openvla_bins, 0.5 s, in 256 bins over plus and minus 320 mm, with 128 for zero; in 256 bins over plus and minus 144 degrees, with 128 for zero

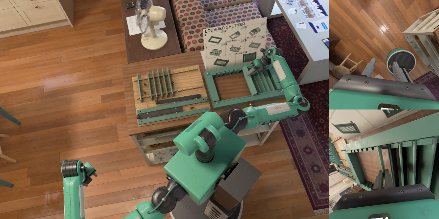R 563 -236 1687, -49 49 72, 86 11 50, 6. L -368 347 1258, 10 46 88, 68 -68 28, 52. Base. Camera 1504, -10 -46 -88

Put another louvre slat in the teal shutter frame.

121 134 138 128 128 128 0 128 128 128 128 128 128 121 128 128 128
